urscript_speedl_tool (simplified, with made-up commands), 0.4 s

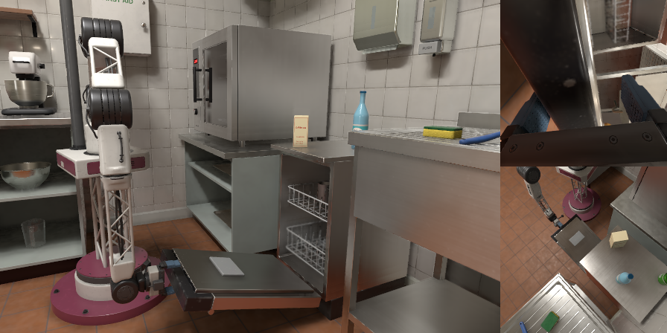R -277 678 1167, 90 4 43, 4 -100 2, 94. Camera 951, 0 20 98, 100 -1 0

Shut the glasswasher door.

speedl(in_tool([0.000, 0.216, 0.063, 0.10, 0.00, 0.00]), a=5)
rq_move(0)
